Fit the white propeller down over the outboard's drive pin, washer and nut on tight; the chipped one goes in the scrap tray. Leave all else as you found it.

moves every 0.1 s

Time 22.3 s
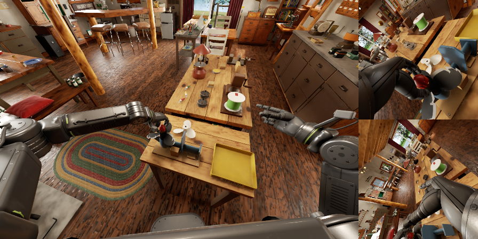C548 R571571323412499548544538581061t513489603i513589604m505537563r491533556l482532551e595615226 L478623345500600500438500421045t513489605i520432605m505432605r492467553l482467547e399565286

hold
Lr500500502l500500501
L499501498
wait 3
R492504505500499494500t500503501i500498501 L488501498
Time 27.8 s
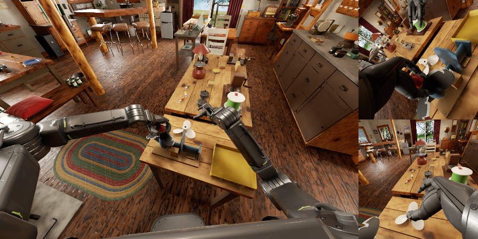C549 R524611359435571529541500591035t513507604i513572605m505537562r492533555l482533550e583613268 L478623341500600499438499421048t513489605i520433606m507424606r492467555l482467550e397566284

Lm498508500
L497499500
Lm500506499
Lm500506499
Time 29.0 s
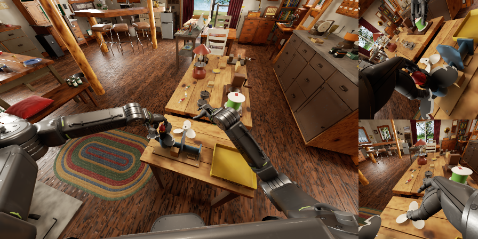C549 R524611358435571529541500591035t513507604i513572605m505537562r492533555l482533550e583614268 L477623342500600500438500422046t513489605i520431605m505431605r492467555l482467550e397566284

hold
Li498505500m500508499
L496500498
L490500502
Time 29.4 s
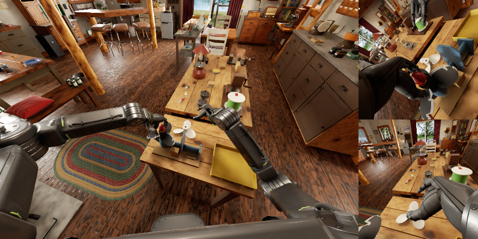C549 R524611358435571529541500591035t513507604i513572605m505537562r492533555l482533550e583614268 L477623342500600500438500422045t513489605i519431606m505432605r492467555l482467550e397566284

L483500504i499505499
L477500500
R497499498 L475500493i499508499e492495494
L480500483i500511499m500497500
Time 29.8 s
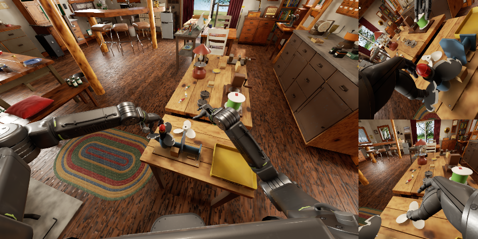C549 R524611358435571529541500591035t513507604i513572605m505537562r492533555l482533550e583614268 L470623343500600500438500421044t513489605i518427605m505439604r492467555l482467550e394565281

L489499476i501513500m500495501
L502500473i501511500m500495501
L513500474m500497501
L521501480i502500500
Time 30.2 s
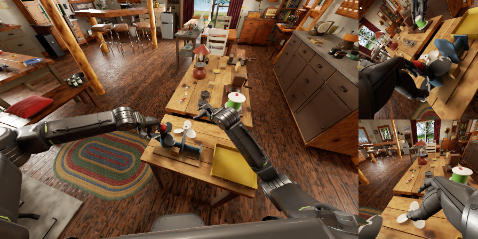C548 R524610359435571529541500591035t513507604i513572605m505537562r492533555l482533550e584614269 L471622337500600500439500421038t513489605i519440605m503436605r492467555l482467550e391564279

L525501486i502498500m501497500
L528502494i501494501
L529502503i500494501m503486502
L525503514i500495500m503480503
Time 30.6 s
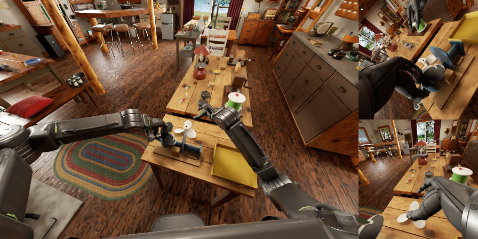C548 R525610359435571529541500591035t513507604i513572605m505537562r492533555l482533550e585614271 L479621336501600501439501421037t513489605i520434606m505445603r492467555l482467550e395566283

L514504524m504477503
L497504524m502482502
L483500517m500497500
L477498511m498506500
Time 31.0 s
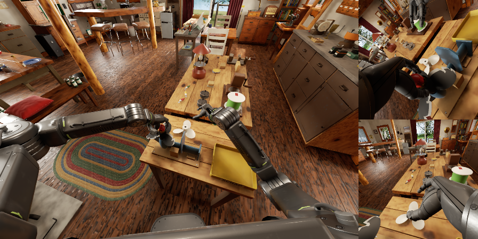C549 R524611358435571529541500591035t513507604i513572605m505537562r492533555l482533550e583614268 L478622341500600499438500421048t513489605i520433605m507425606r492467555l482467550e398566284

L476498508m498508499
L477499503m499506500e495494497
L476500496i498506500
L480500485i497509500
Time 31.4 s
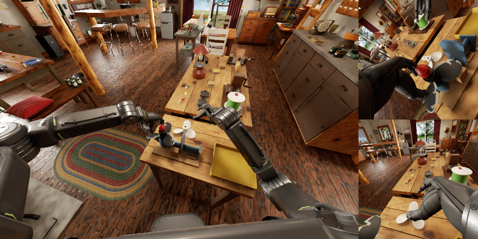C549 R524611358435571529541500591035t513507604i513572605m505537562r492533555l482533550e583614268 L470622343500600500438500421049t513489605i520424605m505432605r492467555l482467550e394564281

L487500476i498512500
L499500472i500514500
L512500472i502514500
L521500478
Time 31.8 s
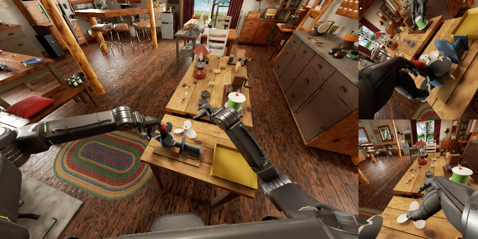C549 R524610358435571529541500591035t513507604i513572605m505537562r492533555l482533550e585614269 L470622337500600500439500421041t513489605i519437605m505433605r492467555l482467550e391564278

L525501486i501499500
L527502496i501495501m501493501
L527503506i501494501m502487502
L520502517i500496500m502484502
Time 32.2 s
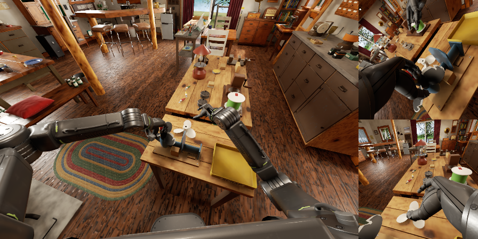C548 R525610359435571529541500591035t513507604i513572605m505537562r492533555l482533550e584614270 L478621335501600500438501421039t513489605i520434606m506441604r492467555l482467550e395566283

L510502524m501485502
L499500525m500493500
L492499522m499501500e514496512
L493498515m499505499
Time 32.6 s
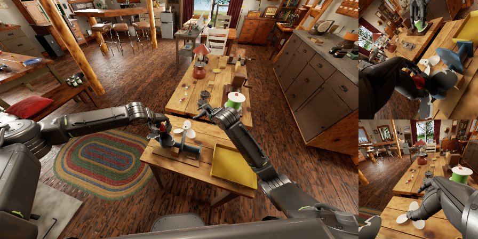C549 R524610358435571529541500591035t513507604i513572605m505537562r492533555l482533550e584614269 L479622343500600499438500421046t513489605i520433605m506428606r492467555l482467550e399565285

L496499507501500500500
Lm500503500
L499501500
Lm500501500
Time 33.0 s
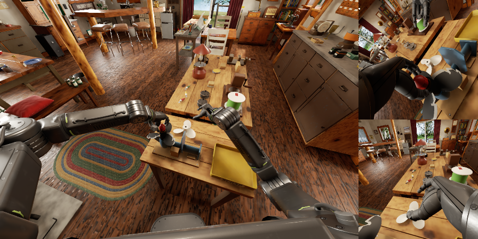C549 R524611359435571529541500591035t513507604i513572605m505537562r492533555l482533550e583614269 L479621345500600500438500422044t513489605i520433605m506432605r492467555l482467550e399564286

hold
Lt500495500i500505500m500505500
L498502498
Lt500495500i500505500m500505500
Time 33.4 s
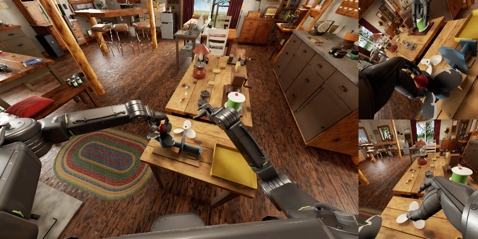C549 R524610359435571529541500591035t513507604i513572605m505537562r492533555l482533550e584614269 L479622345500600500438500422036t513486605i520437605m506436605r492467555l482467550e399565286

Lt500496500i500505500m500505500
L499501498t500496500i500505500m500505500
Lt500496500i500505500m500505500
L499501498500488500500t500496500i500502500m500505500
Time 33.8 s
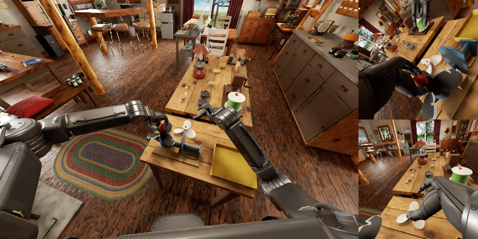C549 R524610359435571529541500591035t513507604i513572605m505537562r492533555l482533550e583614269 L479622345500600500438500421028t513482605i520441606m506441606r492467555l482467550e399565286

L499501498500468500500t500499500i500501500m500501500
L499501498500448500500t500493498i500504499m500503498
L499500498500437500500t501487496i499508498m499507497r500500498l500500498e536505523
L499498498501444500500t501483495i499510497m499510496e537493525
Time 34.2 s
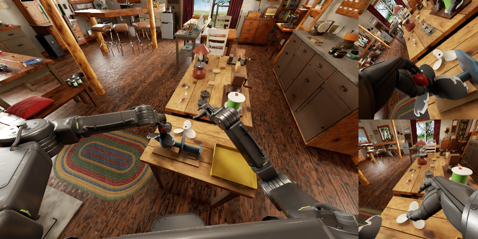C549 R524610359435571529541500591035t513507604i513572605m505537562r492533555l482533550e584614269 L479622345500600498489498401025t513479604i520441605m505441605r492467554l482467549e404568289

L499496499502464500500r500500497l501500498e530486521
L499495499i499510497m500509497l501500498e520487514
Lt501484496r500500498
L498498498i499509498r500500498l500500498
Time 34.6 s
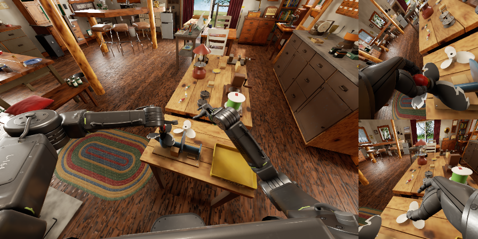C549 R524610359435571529541500591035t513507604i513572605m505537562r492533555l482533550e583614269 L479621345500600500511500401025t513480604i520443605m505443605r492467552l483467547e409564293

Lr500500498l500500498
hold
Li498509498r500500498l500500498
hold
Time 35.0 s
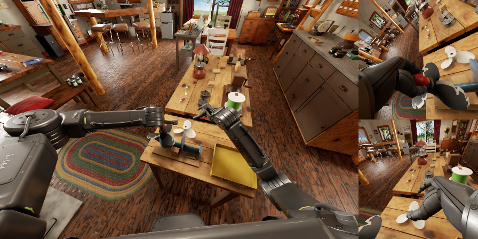C549 R524610359435571529541500591035t513507604i513572605m505537562r492533555l482533550e583614269 L479621345500600500511500401025t513480604i520442605m505443605r492467549l482467545e409563293

L499497498
L499493498r499499499l500499499e507492505
L499487498e506488505
R497500497 L497482499501500500500
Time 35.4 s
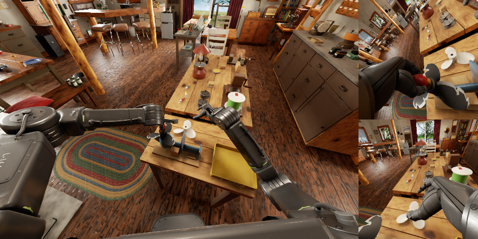C549 R524610359435571529541500591035t513507604i513572605m505537562r492533555l482533550e583614269 L479618345500600500511500401025t513480604i520442605m505443605r491466548l482466543e409561293

R487501494500497499500 L490482499505503500500
R474502490500494497500 L480484498510508499500m500508498r500499499l500499499
R458505485500490496500 L469489498514511498500
R448508481499488496500 L460493498516512497500
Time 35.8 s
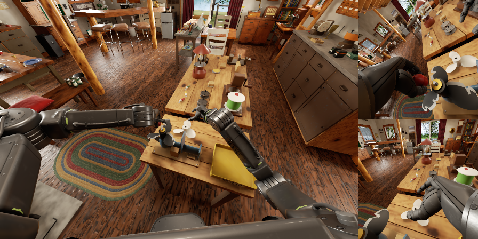C549 R515612355435573524534499594035t513507604i513572605m505537562r492533555l482533550e580614270 L472613345502599511503511401025t513480604i520442605m505443605r491465547l482465543e402559289

R442510479499487496500 L455496498517512497500e459502465
R441511478499487496500 L453497498517513497500
R441512478499487496500 L452498498517513498500
R442514479499487496500 L451498499517513498500
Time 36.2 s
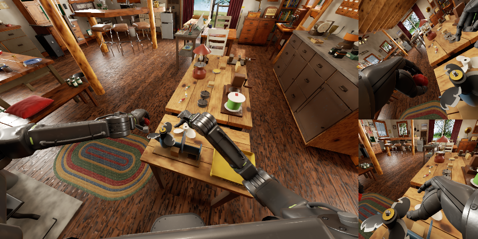C549 R496616349436576514520499598035t513507604i513572605m505537562r492533555l482533550e571616273 L458612346508595530489531405025t513480604i520442605m505443605r492465547l482465543e387560275

R447523483499486495500 L451498499517513498500
R454532488499487495500e482500508 L451498499517513497500r500499500
R466535493499490497500 L452498499517513497500
R477532496 L454498499517512497500
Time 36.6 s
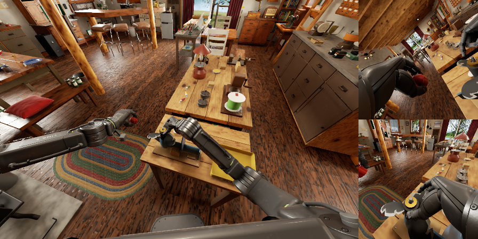C549 R482625345439579504507500600035t513507604i513572605m505537562r492533555l482533550e564617275 L442611347517587546477549416025t513480604i520442605m505443605r492464547l482465543e377562258

R488522498 L459500498516512497500
R494512498 L465503497514511498500
L476504497509508499500
L486504497505504500500
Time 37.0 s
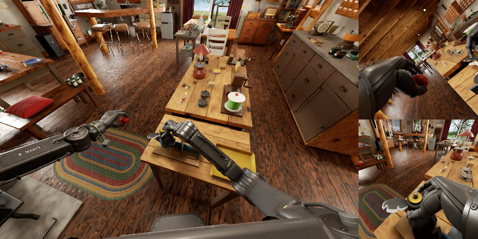C548 R480630345438579503506500600035t513507604i513572605m505537562r492533555l482533550e562618274 L433611347524580555470560426025t513480604i520442605m505443605r492464547l482465543e374566246

hold
hold
hold
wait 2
R499500499
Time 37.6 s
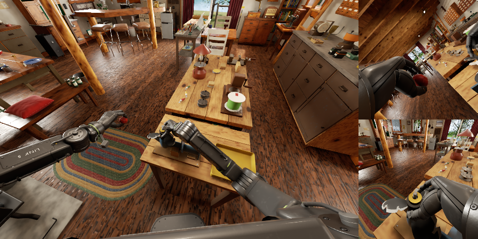C549 R480630345438579503506500600035t513507604i513572605m505537562r492533555l482533550e562618274 L432611347524579556469562428025t513480604i520442605m505443605r492464547l482465543e373567245

R500500500
hold
hold
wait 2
R498501498t500506500i500495500
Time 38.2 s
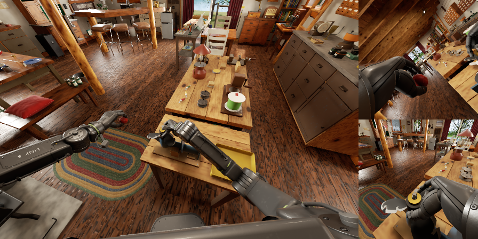C549 R480630345438579503506500600035t513507604i513572605m505537562r492533555l482533550e562618274 L432611347524579557469562428025t513480604i520442605m505443605r492464547l482465543e373567245

R497502498
Ri500495500
Rt500504500i500495500
Rt500504500i500495500
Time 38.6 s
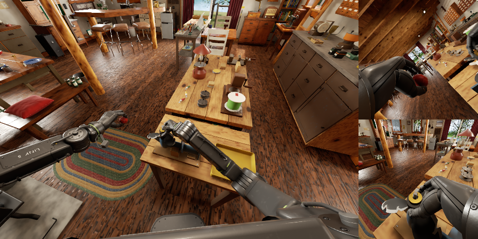C549 R480630345438579503506500600027t513512604i513566605m505537562r492533555l482533550e562618274 L432611347524579556469562428025t513480604i520442605m505443605r492464547l482465543e373567245

Ri500495500
Rt500499500i499500500
Rt500509499i501490499m500500499l500500499
Rt501520496i502480496m500500497r500500498l500500498
Rt502527493i503474492l501500498
R498498498m500500497r500500497l501500498
R499493498t502528492i504473491m500500497l501500498
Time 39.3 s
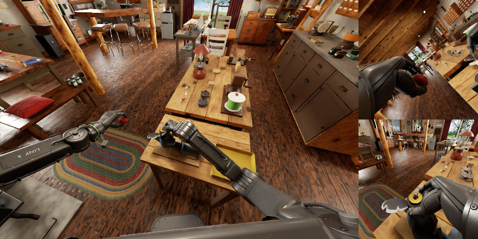C549 R480630345438579503506500600022t513515604i512562605m505537559r492533553l482533548e562618274 L432611347524579556469562428025t513480604i520442605m505443605r492464547l482465543e374567245

R499484498r500500498
R499473498m500500497r500500498l500500498
R499462498
R499454499t505528492m500500498r500500498l500500498
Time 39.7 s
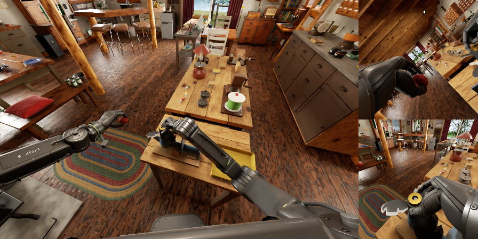C549 R480623345438579503506500600021t510515604i516562606m505537556r492533551l482533546e561617276 L432611347524579556469562428025t513480604i520442605m505443605r492464547l482465543e373567245

R498449499m500500498r500500498e500481527
R499446499e506473534
R508454496500503499500t507529491m500501498r500501499l500501499e519470532
R524468491500509499500e534472522
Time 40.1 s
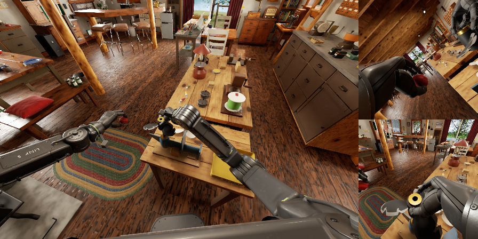C549 R481606345439579504507500600022t511515605i516562606m505537554r492533549l482533544e563610285 L432611347524579556469562428025t513480604i520442605m505443605r492464547l482465543e374567245

R541484487500513500500e550476508
R555497486500516500500e561479496
R563504490500517500500t505528491r500501499l500501499e563482487
R566507496500517500500e558485480 L499501498
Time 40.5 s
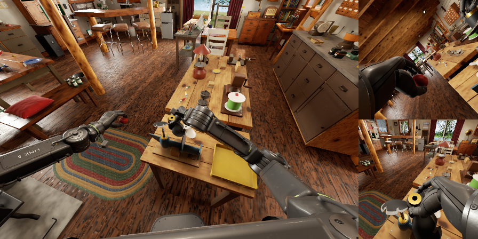C549 R496603342440579515523500597022t513515605i516562606m505538553r492534548l482534544e579603286 L432611347524579557469562428025t513480604i520442605m505443605r492464547l482465543e373567245

R566507502500517500500e552488476
R566506505500517499500e548488474
R567505505500517499500t506528491r499501499e545486472
R568503503500516499500e544483470
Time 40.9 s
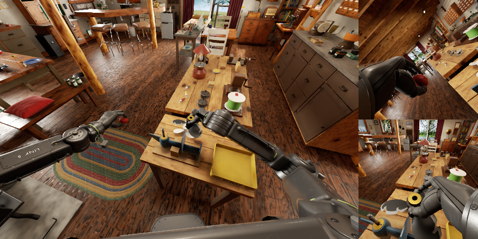C549 R519605344444579526542500591022t514515605i516562606m505538553r492535547l482535543e596599277 L432611347524579556469562428025t513480604i520442605m505443605r492464547l482465543e373567245

R568504500500515500500e544480466
R567507496500516500500e542478463
R565513492500516499500e539477461
R562520488500516499500e535476460
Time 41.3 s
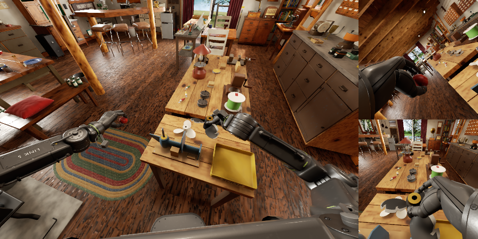C549 R539607344448578534555500583022t516515605i516562606m505538553r491535547l482535543e610593265 L431611347524579556469562428025t513480604i520442605m505443605r492464547l482465543e373567245

R559527485500516499500e531476461
R555534482500516499500e526476463
R549539477500515499500
R542542470500514499500
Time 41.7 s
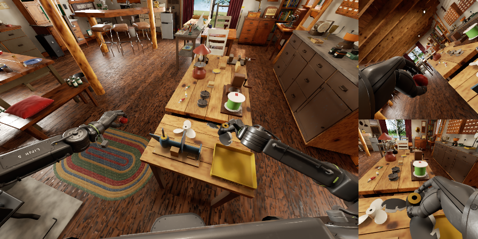C549 R559617340455579543570500572022t516515605i516562606m505538553r491535547l482535543e619584252 L431611348524579556469562428025t513480604i520442605m505443605r492464547l482465543e373567245

R535545463500514500500
R529546459500514500500 Li498510497
R527548459500513500500
R527549462499512499500e501502482
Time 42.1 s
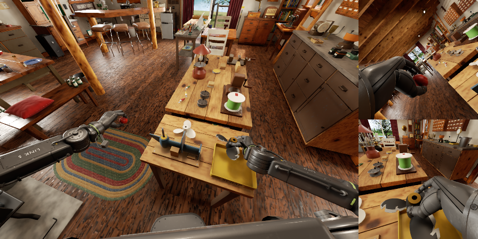C548 R572634328463578551581500558022t516515605i516562606m505538553r491535547l482535543e623580243 L431611348524579556469562428025t513480604i519443605m505443605r492464547l482465543e373567245

R524548469499512499500e497511485
R519544477499512499500e492521487
R512534485500510500500e490523490
R506520491e493515495
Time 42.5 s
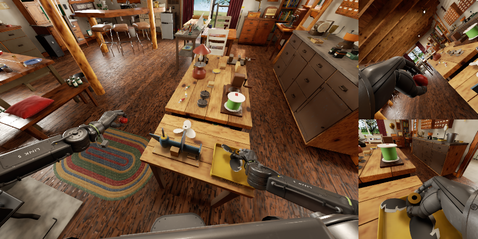C548 R579649320471579554588500547022t517515605i516562606m505538553r491535547l482535543e621584237 L431611348524579556469562428025t513480604i519443605m505443605r492464547l482465543e373567245

R502508495500503500500
hold
Rt502528492r500501500
hold
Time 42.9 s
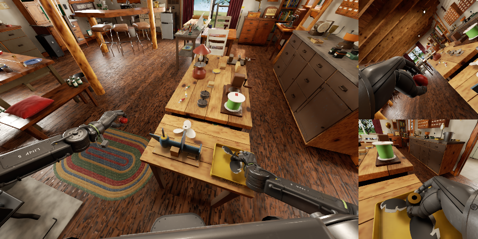C548 R580651319472579555589500545022t516515605i516562606m505538553r491536547l482535543e621586237 L431611348524579556469562428025t513480604i519443605m505443605r492464547l482465543e373567245

R499501499
R499513499
R499526500
R500533500
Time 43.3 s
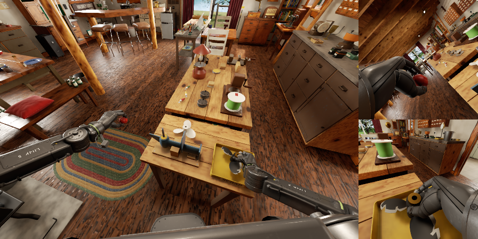C548 R580655319472579555589500545022t516515605i516562606m505538553r491536547l482535543e619589236 L431611348524579556469562428025t513480604i519443605m505443605r492464547l482465543e373567245

R500532500
R499522499
R499511499
hold
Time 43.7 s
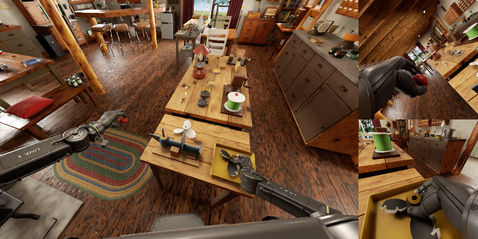C548 R580663320472579555589500545022t516515605i516562606m505538553r491536547l482535543e615595234 L431611348524579556469562428025t513480604i519443605m505443605r492464547l482465543e373567245

hold
hold
Rt502522494i500478493
Rt500508499i499493499
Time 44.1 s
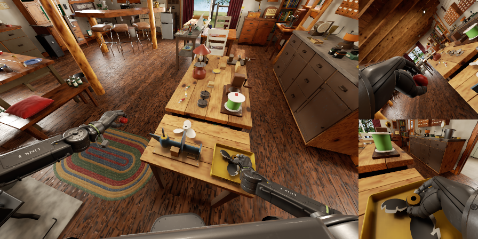C548 R581663320472579555589500545022t516515605i516562606m505538553r491536547l482535543e616595235 L431611348524579557469562428025t513480604i519443605m505443605r492464547l482465543e373567245

Rt500499500i500501500
R499499499t500499500i501502500
R499498499t500499500i501502500
R499496499t500499500i501502500
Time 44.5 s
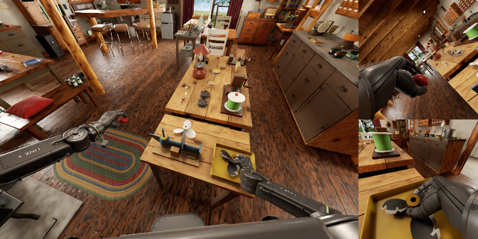C548 R581663320472579555589500545026t516512605i516564606m505538553r491536547l482535543e616595235 L431611348524579556469562428025t513480604i519443605m505443605r492464547l482465543e373567245

R499492499t500494499i500505500m500500501r500499501l500500501
R499486498t498489499i498511500m500499505r500500503l500500502e506491507
R500478498i498512500m500498506r500498505l500499503
R498472500500499499500t498494500i498507500m500499506r500499503l501498505
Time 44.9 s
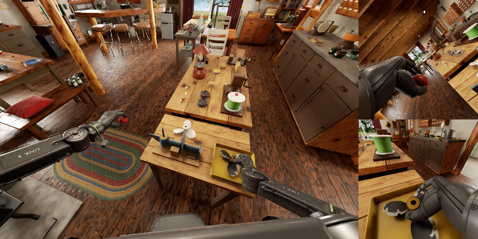C548 R580660320472579555589500545037t515505604i515572606m505537556r491536549l481535544e618592236 L431611348524579556469562428025t513480604i519443605m505443605r492464547l482465543e373567245

R490474509500494499500t498499500i498502499m500500505r500498503
R479480520500488500500r500499503l500500502
R467488533500483500500i499500500l500500501
R459493541500481500500l500500501
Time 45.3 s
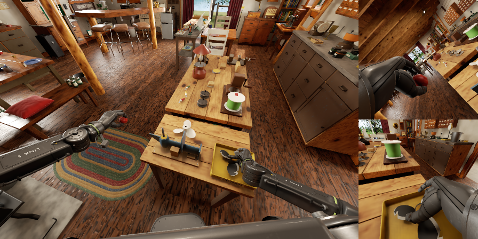C548 R577652324468579552586500552042t513502604i513576605m505536562r491533553l482534548e618590239 L431611348524579557469562428025t513480604i519443605m505443605r492464547l482465543e373567245

R454496546500480500500r500500502e479525533
R451497547501480500500e477524538 Lt500483496m501508497
R451497548501480500500
R451497548501480500500l501500501
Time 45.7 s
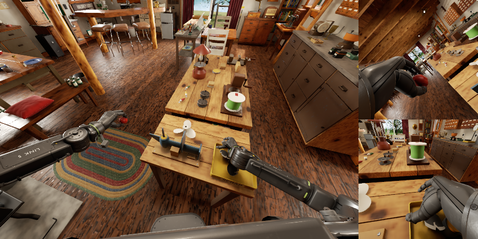C548 R562651339458579544572500569042t512502604i513576606m505537562r491533555l482533549e611599250 L431611348524579556469562428025t512480604i519443605m506443605r492464547l482465543e373567245

R451497548500481500500
R451497548500481500500
R450498548500480500500
R450498549500479500500e466497554
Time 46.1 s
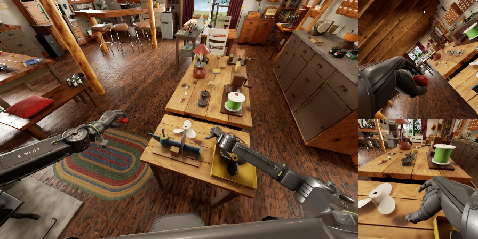C548 R544651357448579532553500585042t512502604i513576606m505537562r491533556l482533550e601603264 L431611348524579556469561428025t511481604i519443605m506443605r492464547l482465543e373567245

R451497549501480501500e463492555
R453498547501482500500e461488555 Lt503482495i499508498m499507497
R459501539500483500500e463486548
R468504530500484500500e468485541
